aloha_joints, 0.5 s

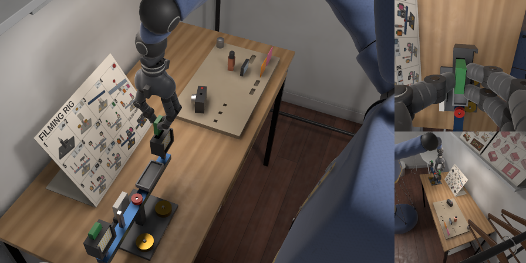R joints 120 20 -111 116 -69 20 -13, 646 3 290, 0 0 -100, -96 -29 0, 8, tips 0 -16 176, 15 15 177, -15 14 178. Torso joints 713. Base. Camera 21 590 1156, 43 -52 -73, -77 -64 0
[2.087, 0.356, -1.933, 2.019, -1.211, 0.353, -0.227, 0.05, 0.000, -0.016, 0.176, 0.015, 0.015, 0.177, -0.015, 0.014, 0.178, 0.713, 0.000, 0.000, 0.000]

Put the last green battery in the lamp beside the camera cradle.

[2.076, 0.344, -1.937, 2.009, -1.212, 0.356, -0.229, 0.00, 0.000, 0.002, 0.168, 0.015, 0.002, 0.172, -0.015, -0.001, 0.171, 0.713, 0.000, 0.000, 0.000]
